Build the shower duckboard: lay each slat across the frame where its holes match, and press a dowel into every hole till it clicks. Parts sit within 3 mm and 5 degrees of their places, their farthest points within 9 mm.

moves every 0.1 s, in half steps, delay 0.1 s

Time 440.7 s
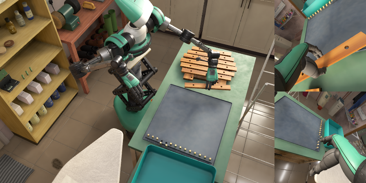C551 R475798495500600500580500440096t515488623i521606624m504606625r488607622l472604602e383789532 L599849544499600500511500599035t515478624i523429626m506428625r490458556l478458551e571817643

L498500494
hold
hold
hold
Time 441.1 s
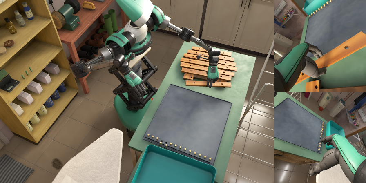C551 R476799495501600500580500440096t515488623i521606624m504606625r488607622l472604602e384789532 L600849545499600500511500599035t515478624i523429626m506428625r490458556l478458551e571817643

hold
L498498515500504500500
L496498528500510500500
L494498548500518500500
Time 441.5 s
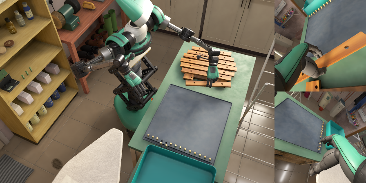C551 R477799496501600500580499440096t515488623i521606624m504606625r488607622l472604602e384789532 L600849547499600500513500599035t515478624i523429626m506428625r490458556l478458551e572818646

L492498563499522498500
L492502569499524498500
L492508563500522500500
L494514542501514502500
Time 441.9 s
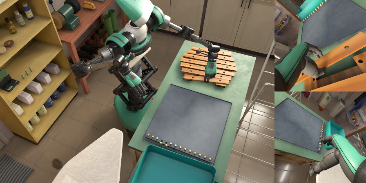C551 R477799496501600500580499440096t515488623i521606624m504606625r488607622l472604602e384789532 L598850560501600500528500596035t515478624i523429626m506428625r490458556l478458551e573821656

L497518518501506502500
hold
L500504500
hold
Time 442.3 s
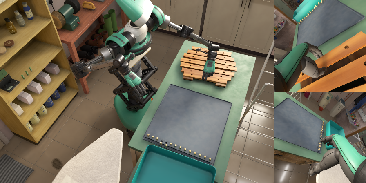C551 R476799496501600500580500440096t515488623i521606624m504606625r488607622l472604602e384789532 L598852563500600500532500595035t515478624i523429626m506428625r490458556l478458551e573822658

hold
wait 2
L499498498
Lt501477494r500499500
L499498498
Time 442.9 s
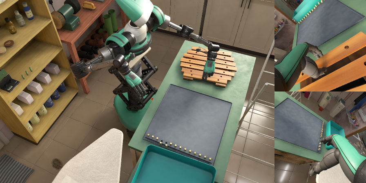C551 R477799496501600500580500440096t515488623i521606624m504606625r488607622l472604602e384789532 L598852563500600500532500595035t515478624i523429626m506428625r490458556l478458551e573822658

hold
hold
L499514498
L498526499499498498500
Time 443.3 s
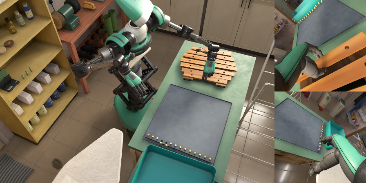C551 R477799496501600500580500440096t515488623i521606624m504606625r488607622l472604602e384789532 L598853563500600500532500595035t514478624i523429626m506428625r490457556l478458551e572822658

L498528499
L500518500
L500508500
hold
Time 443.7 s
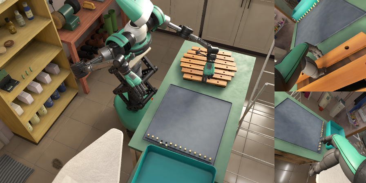C551 R477799496501600500580500440096t515488623i521606624m504606625r488607622l472604602e384789532 L598858563500600500531500595035t514478624i523429626m506428625r490457556l478458551e572824658

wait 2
Lt501488498i500506499m500506498
L500498500t500499500i500501500m500501500
Lt500501500i500499500m500499500
L500498500502500499500t500501500i500498500m500498500
L499498498506500498500t500501500i500498500m500498500
